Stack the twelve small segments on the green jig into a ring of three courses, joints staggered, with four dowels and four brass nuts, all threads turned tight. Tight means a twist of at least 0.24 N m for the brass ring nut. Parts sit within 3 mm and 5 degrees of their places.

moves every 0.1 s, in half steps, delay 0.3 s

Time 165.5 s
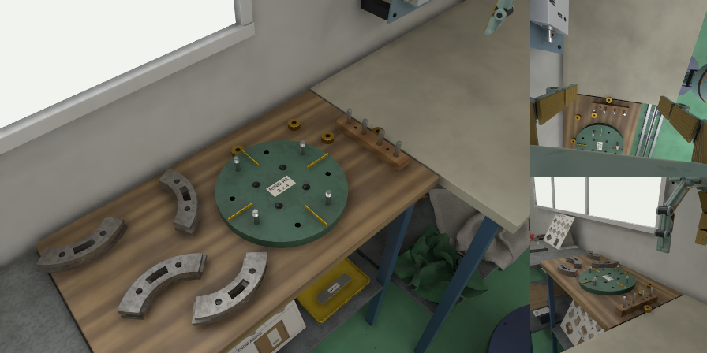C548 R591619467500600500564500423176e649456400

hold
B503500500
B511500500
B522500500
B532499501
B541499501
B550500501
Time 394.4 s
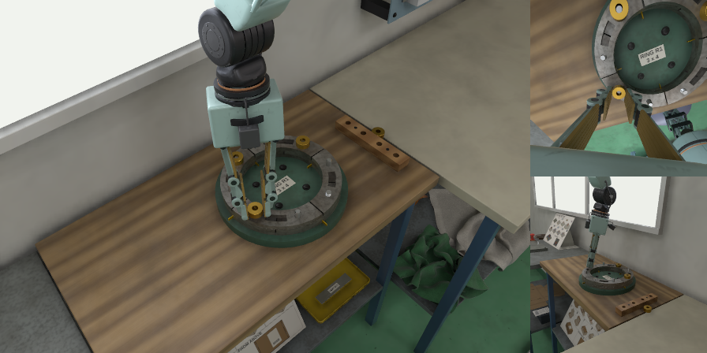C548 R489669386500598481600501504030e543488363

R498502501499560498500
R498502501499558498500
R498502501499558498500
R498502501499558498500
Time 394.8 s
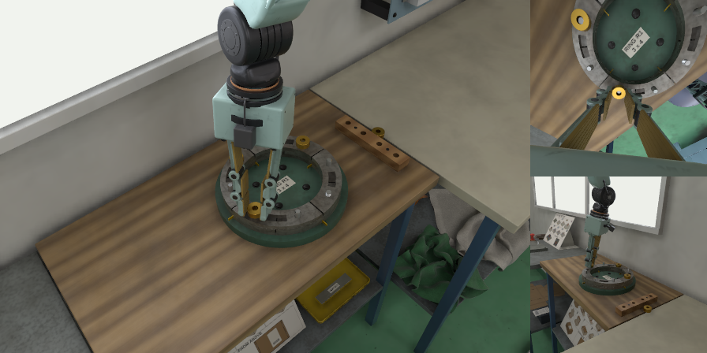C548 R489669386491598483591501460030e546485363

R498500501497558499500
R498500501497558499500
R498500501499558498500
R498500501499556498500
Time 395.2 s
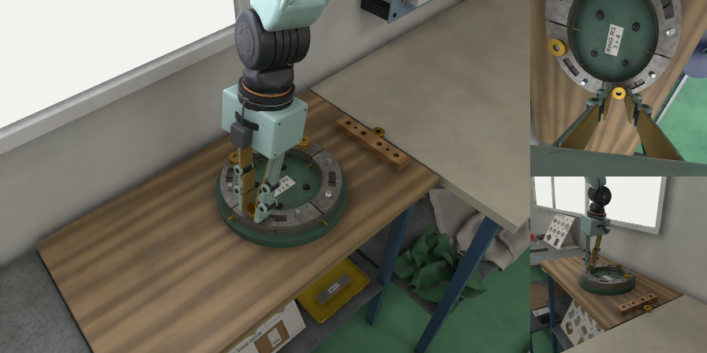C548 R489669386485598488565501424030e548483361

R500500500498550501500
R500500500496540501500
R498500501497522497500
hold
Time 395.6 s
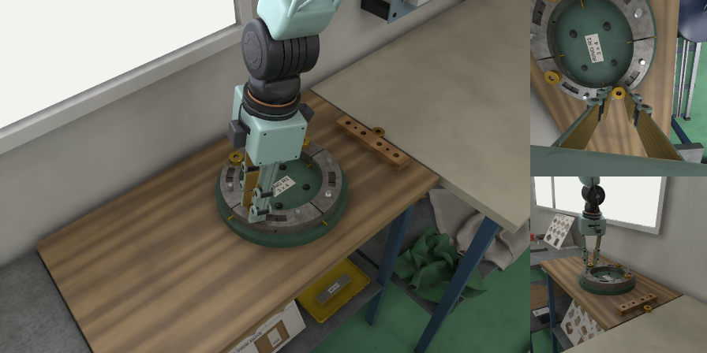C548 R489669386481598496527501404030e549481358

hold
R500500500499500504510
R500500500501500496508
hold
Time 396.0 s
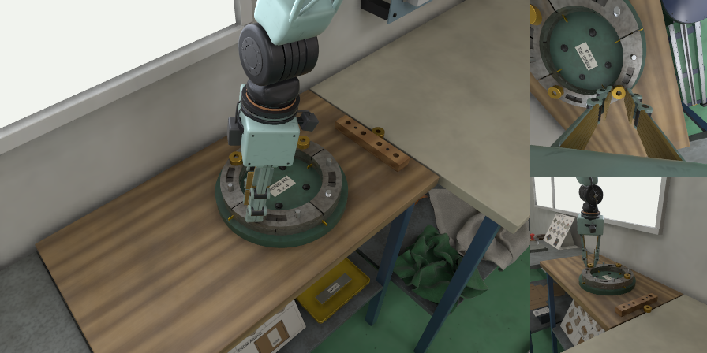C548 R489669386481598497513500401030e549481358

hold
R500502500499496498500
R500500500501478497500
R500500500503456495500
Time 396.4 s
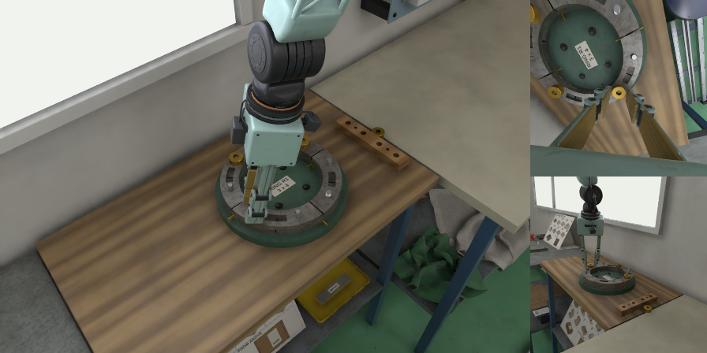C548 R489669386481598497513500401039e549481358

R502500499503436491500
R502502499505426488500
R500502500505422490500
R500500500508420491500
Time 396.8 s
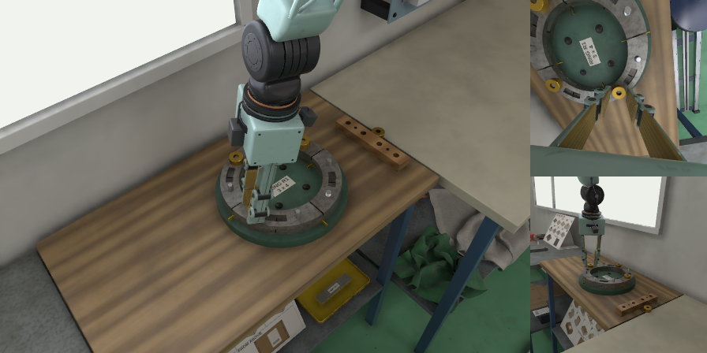C548 R489669386485599495535501406039e547482358

R501500502508420493500
R500500500511420495500
R502502499511420496500
R499500498510420497500
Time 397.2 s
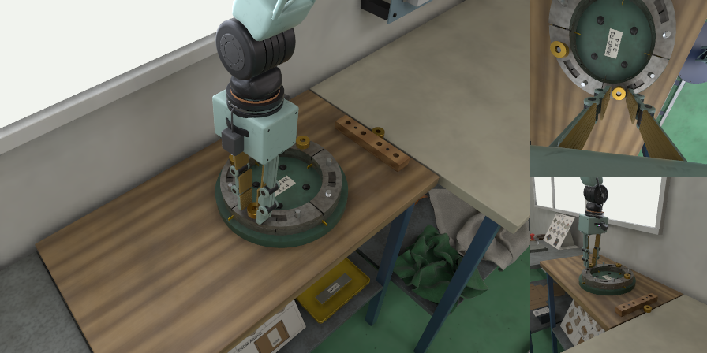C548 R489669386495600493582500443039e544484357

R500500500508422498500
R500500500504422499500
R500500500500420500500
R500500500500422500500
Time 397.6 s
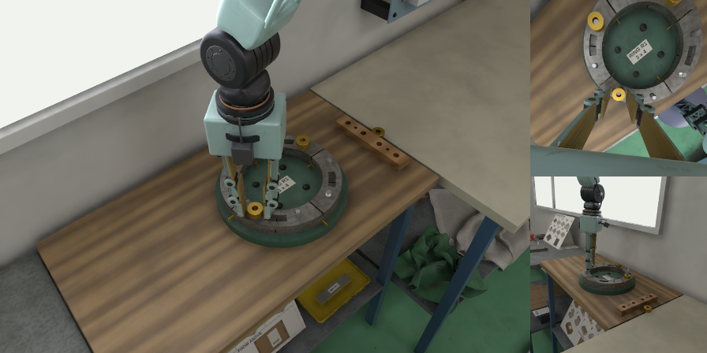C548 R489669387500600499600500501039e542484354

R500500500500432500500
R500500500500448500500
R500500500500470500500
hold
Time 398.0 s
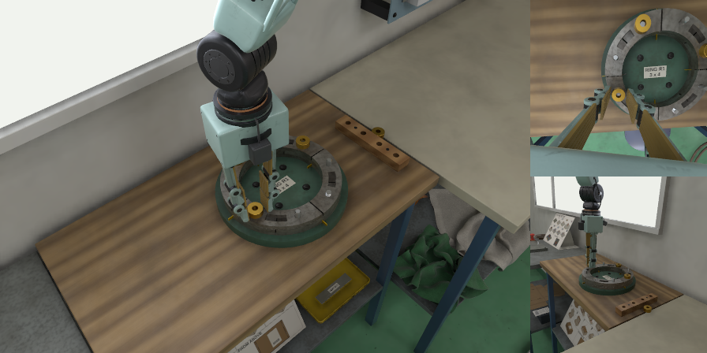C548 R489669386500600500582500557039e542484354

hold
hold
R500502500500502500484
hold
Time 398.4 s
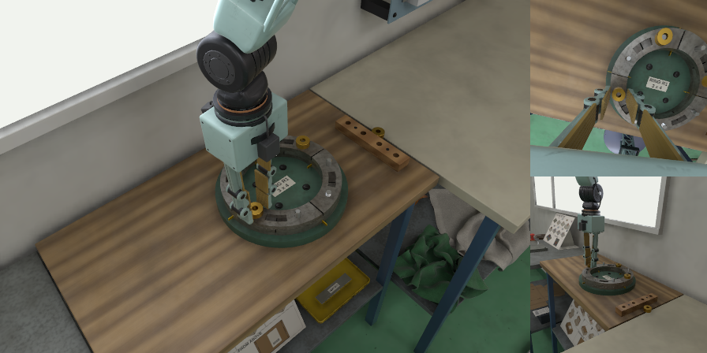C548 R489669386500600500570500572039e542484354

R500500500
hold
hold
hold
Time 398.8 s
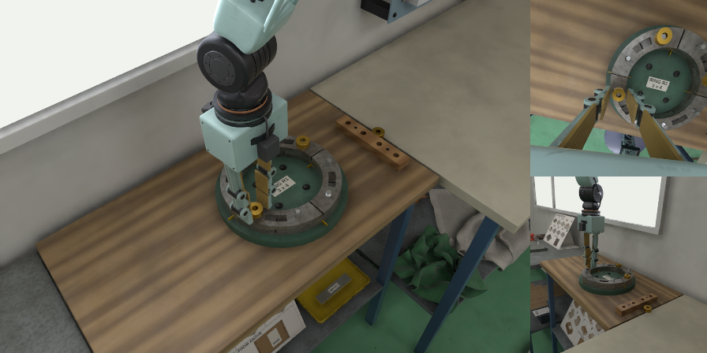C548 R489669386500600500570500571039e542484354

R500500500500504500500
R500500500500522500500
R500500500500544500500
R500500500500564500500
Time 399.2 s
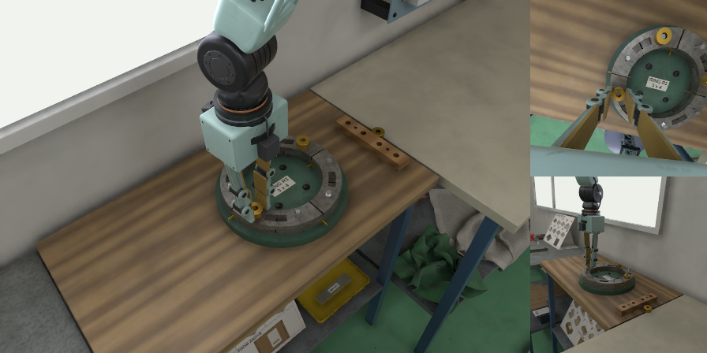C548 R489669386500600500571500570031e542484354

R500500500500576500500
R500500500500580500500
R500500500500580500500
R500500500500580500500
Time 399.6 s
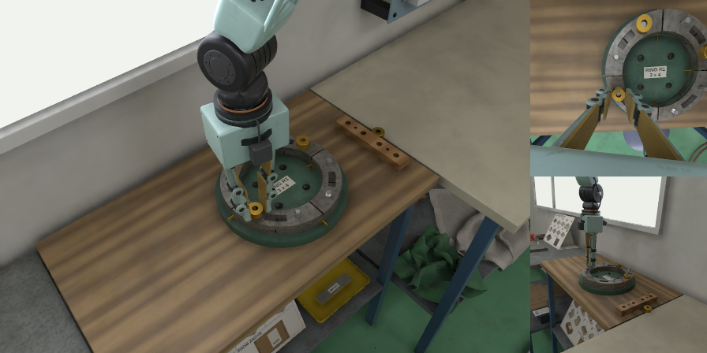C548 R489669386500600500595500532031e542484354

R500500500500578500500
R500500500500580500500
R500500500500580500500
R500500500500580500500
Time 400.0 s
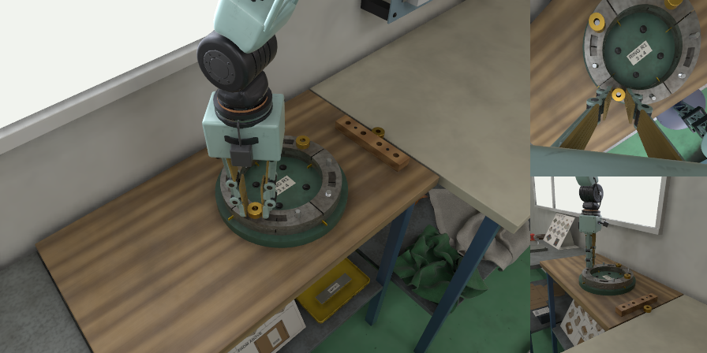C548 R489669386500600500596500473031e542484354

R500500500500580500500
R500500500500580500500
R500500500500580500500
R500500500500580500500
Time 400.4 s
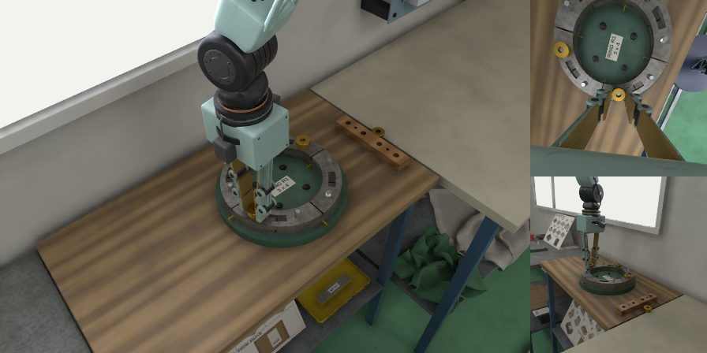C548 R489669386500600500563500422031e542484354

R500500500500578500500
R500500500500578500500
R500500500500580500500
R500500500500580500500
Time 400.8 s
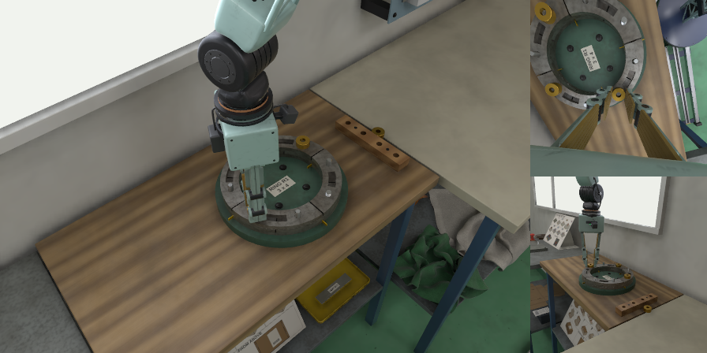C548 R489669386500600500507500400031e542484354

R500500500500580500500
R500500500500580500500
R500500500500580500500
R500500500500580500500
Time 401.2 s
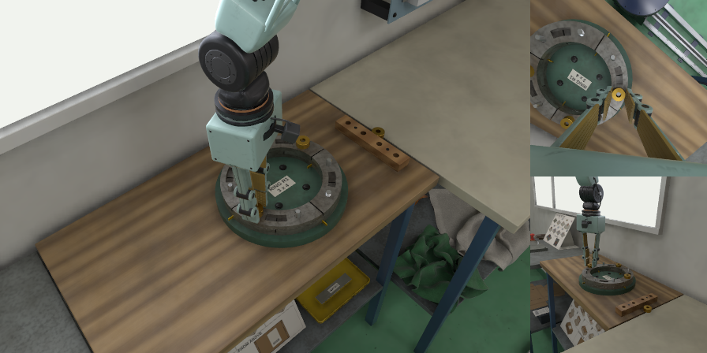C548 R489669386500600500449500414031e542484354

R500500500500580500500
R500500500500580500500
R500500500499580498500
R500500500499580498500
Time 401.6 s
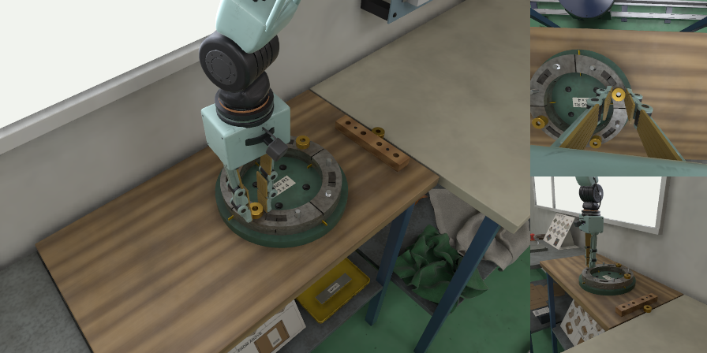C548 R489669386500600500409500459031e542484354

R500500500500580500500
R500500500500578500500
R500500500500580500500
R500500500500580500500
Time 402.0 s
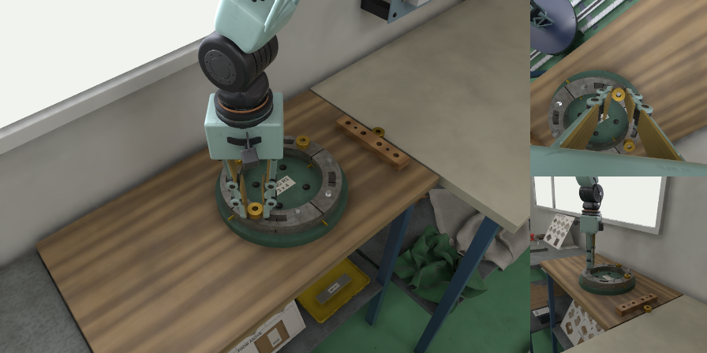C548 R489669386500600500402500519031e542484354

R500500500500580500500
R500500500500580500500
R500500500500580500500
R500500500500580500500
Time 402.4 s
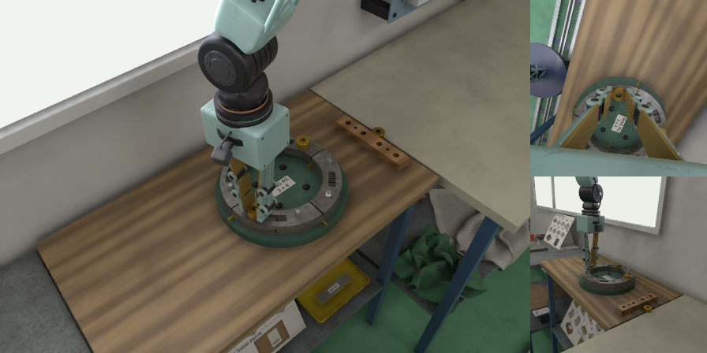C548 R489669386500600500430500572031e542484354

R500500500500578500500
R500500500500580500500
R500500500500576500500
R500500500500566500500
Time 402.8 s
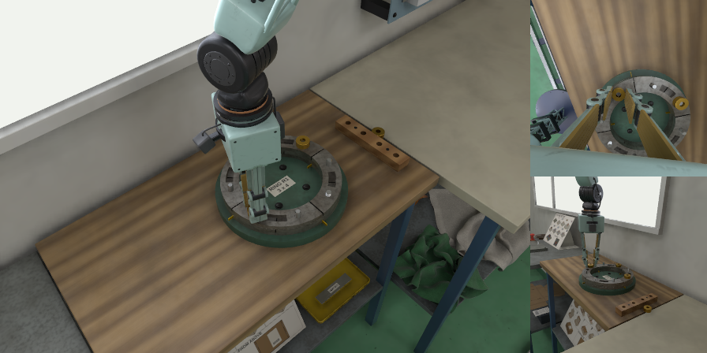C548 R489669386500600500484500599031e542484354

R500500500500548500500
R500500500500524500500
hold
hold
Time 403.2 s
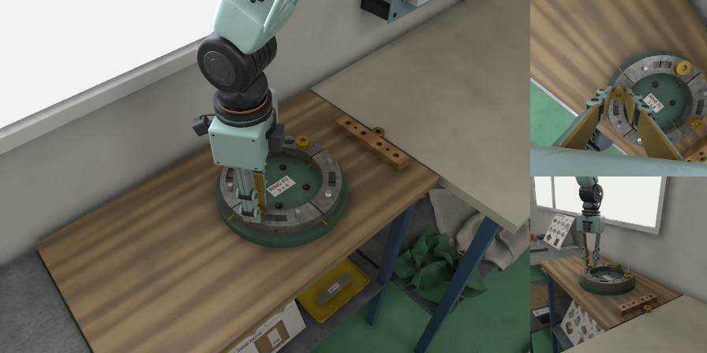C548 R489669386500600500532500595031e542484354

R500500500500500500510
R500500500500500500508
hold
hold
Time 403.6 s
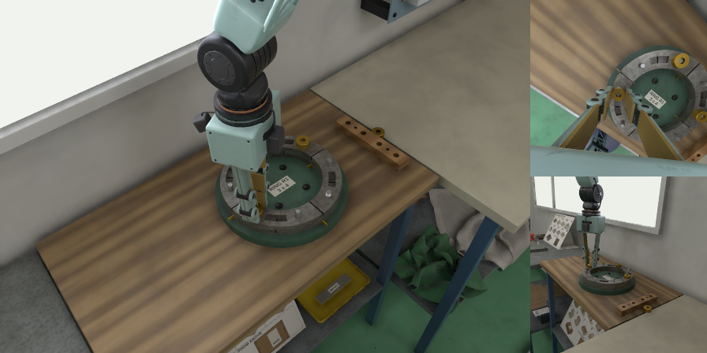C548 R489669386500600500535500594031e542484354

R500500500500498500500
R500500500500482500500
R500500500500458500500
R500500500500438500500
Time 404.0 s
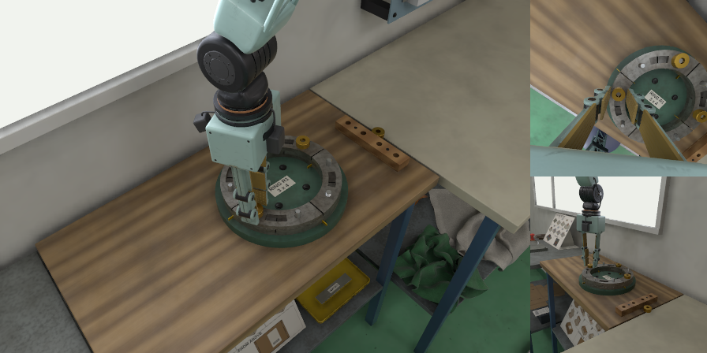C548 R489669386500600500535500594039e542484354

R500500500500426500500
R500500500500422500500
R500500500500420500500
R500500500500420500500
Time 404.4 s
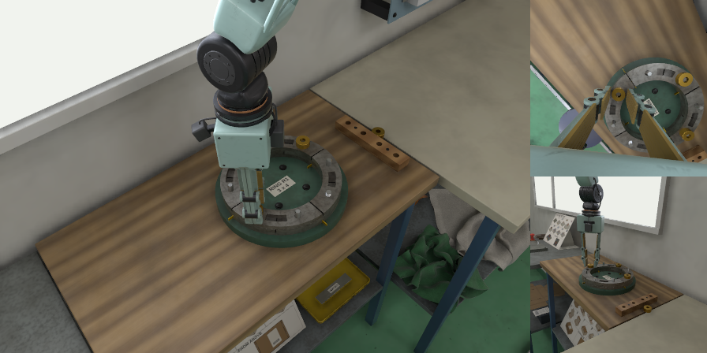C548 R489669387500600500493500600039e542484354

R500500500500420500500
R500500500500420500500
R500500500500420500500
R500500500500420500500
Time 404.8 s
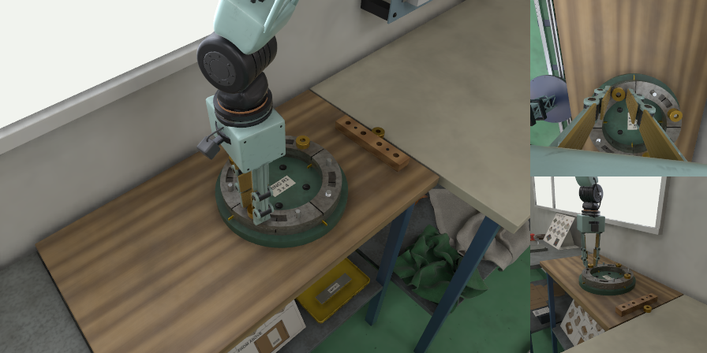C548 R489669386500600500437500578039e542484354

R500500500500422500500
R500500500500422500500
R500500500500420500500
R500500500500420500500
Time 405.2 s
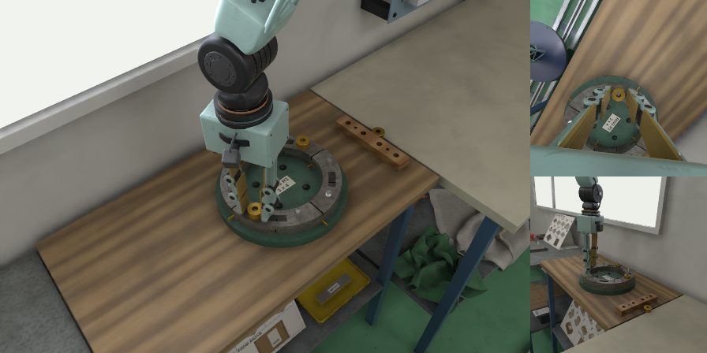C548 R489669386500600500404500527039e542484354

R500500500500420500500
R500500500500420500500
R500500500500422500500
R500500500500422500500
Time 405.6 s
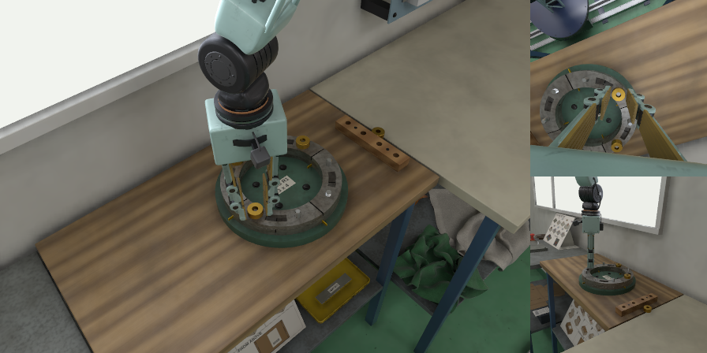C548 R489669386500600500406500467039e542484354

R500500500500420500500
R500500500500420500500
R500500500500420500500
R500500500500420500500
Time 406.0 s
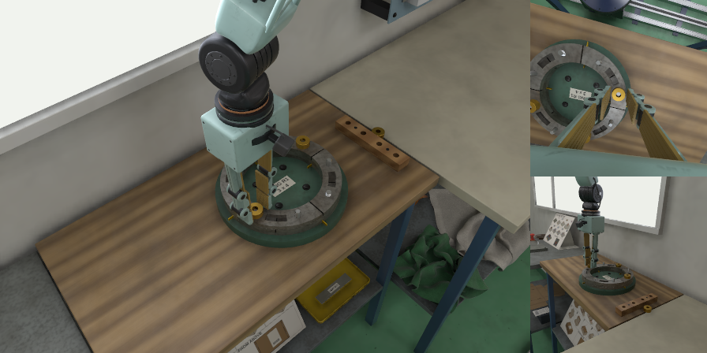C548 R489669386500600500441500419039e542484354

R500500500500420500500
R500500500500420500500
R500500500500422500500
R500500500502422499500
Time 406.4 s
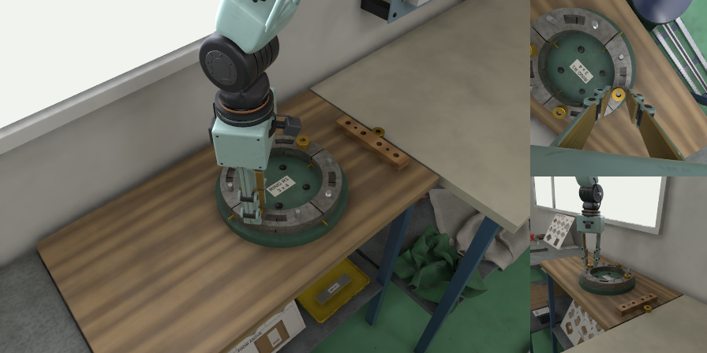C548 R489669386500600500499500400039e542484354

R500500500502420499500
R500500500500420500500
R500500500500420500500
R500500500500420500500
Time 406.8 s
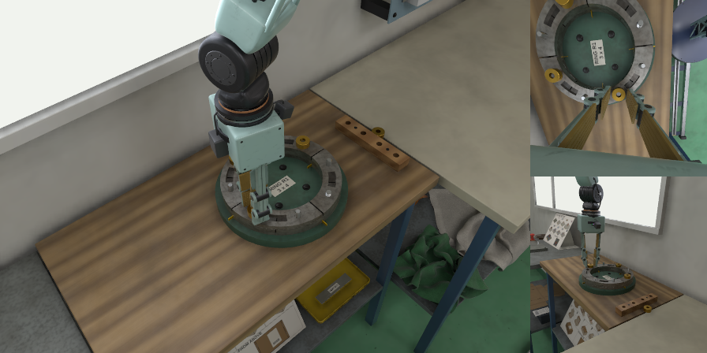C548 R489669386500600500556500417039e542484354

R500500500500422500500
R500500500500422500500
R500500500500420500500
R500500500500420500500
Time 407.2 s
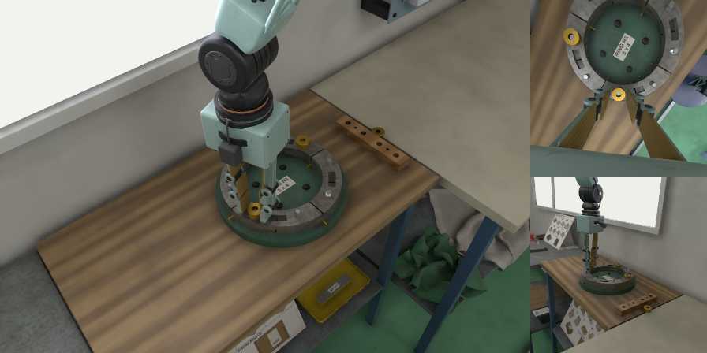C548 R489669386500600500593500464039e542484354

R500502500500420500500
R500500500500420500500
R500500500500424500500
R500500500500432500500
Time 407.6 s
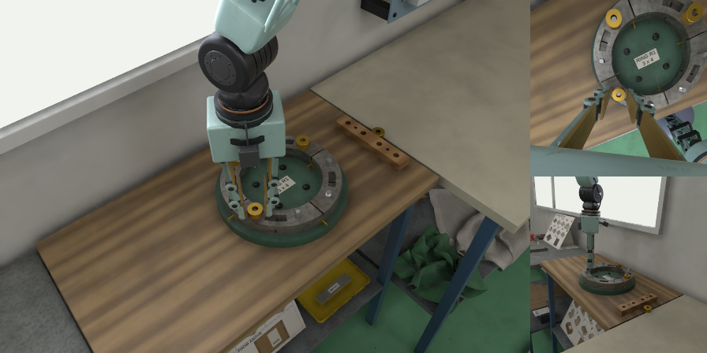C548 R489669386500600500597500524039e542484354

R500500500500446500500
R500500500500472500500
R500500500500492500500
hold
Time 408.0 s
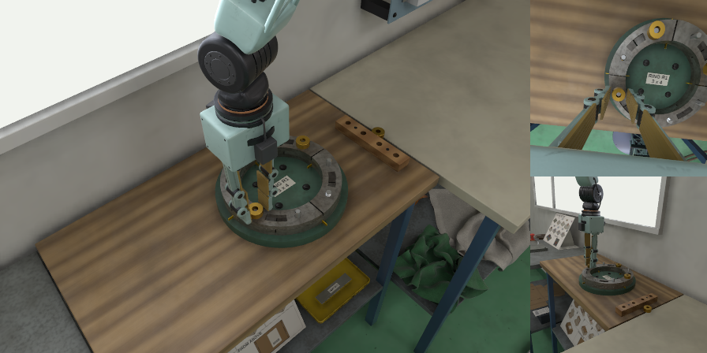C548 R489669386500600500573500569039e542484354

hold
R500500500500502500484
hold
R500500500500500500500
hold
